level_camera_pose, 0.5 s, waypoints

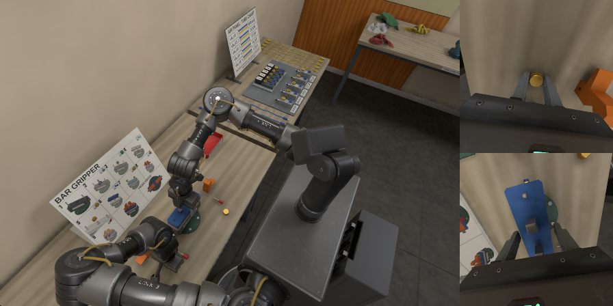R -96 976 517, 0 100 0, 88 0 -47, 68. L -135 1070 318, 0 100 0, -88 0 48, 29. Base. Camera 1886, 7 76 64, 100 -9 0
R476744379500600500588500453068 L466767329500600500412500548029 B500500500

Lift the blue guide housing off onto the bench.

R476744379500600500588500452043 L466768330500600500412500548036
